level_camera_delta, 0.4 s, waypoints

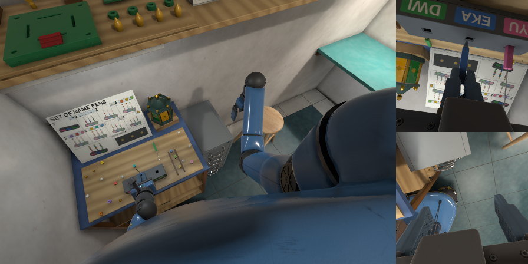R 227 701 506, 0 100 0, 94 0 35, 94. L -269 808 219, -36 59 72, -89 0 -45, 10. Base. Camera 927, 0 87 50, 100 0 0

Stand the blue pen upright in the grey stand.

R500501501 L496502500502501500497 B500500500
